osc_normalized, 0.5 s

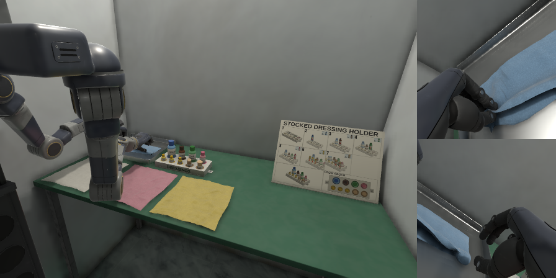R 598 35 71, 62 -1 -78, 78 0 62, 26, tips 15 26 124, 24 67 125, 6 67 125, -10 40 66, -21 39 59. L 649 235 38, 6 0 -100, -100 0 -6, 0, tips 14 -36 126, 24 -47 125, 4 -48 126, -10 -43 56, -22 -42 51. Base. Camera -319 -621 541, 89 29 -36, 32 -95 3

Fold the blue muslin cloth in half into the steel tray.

[0.000, 0.000, 0.000, 0.000, 0.000, 0.000, 0.44, 0.000, 0.000, 0.000, 0.000, 0.000, 0.000, 0.000, 0.000, 0.000, 0.000, 0.000, 0.000, 0.000, 0.000, 0.000, -0.055, -0.012, 0.149, 0.002, -0.146, 0.000, 1.00, 0.000, 0.000, 0.000, 0.000, 0.000, 0.000, 0.000, 0.000, 0.000, 0.000, 0.000, 0.000, 0.000, 0.000, 0.000, 0.000, 0.000, 0.000]
